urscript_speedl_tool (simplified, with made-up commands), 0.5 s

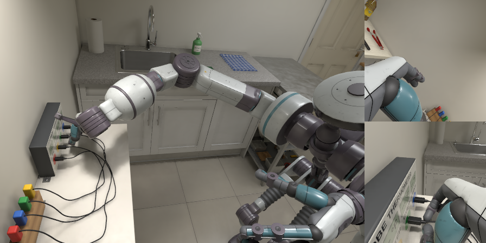R -358 661 685, -48 88 -3, -8 -1 100, 0, tips 21 43 134, 27 71 138, 9 56 78. L 196 360 250, -88 21 42, 42 -5 91, 119, tips 21 14 152, 30 -130 154, 6 -130 154. Base. Camera 1612, 9 60 80, 99 -14 0

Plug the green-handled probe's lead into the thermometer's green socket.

right: speedl(in_tool([-0.030, 0.063, -0.144, 0.00, 0.00, 0.00]), a=5)
right: rq_move(203)
right: set_thumb([0.006, -0.033, 0.002])
right: set_index([-0.004, 0.032, -0.006])
right: set_middle([0.000, -0.004, 0.029])
left: speedl(in_tool([0.000, 0.000, 0.000, 0.00, 0.00, 0.00]), a=5)
left: rq_move(0)
left: set_thumb([0.000, 0.000, 0.000])
left: set_index([0.000, 0.000, 0.000])
left: set_middle([0.000, 0.000, 0.000])
set_base([0.000, 0.000, 0.000])
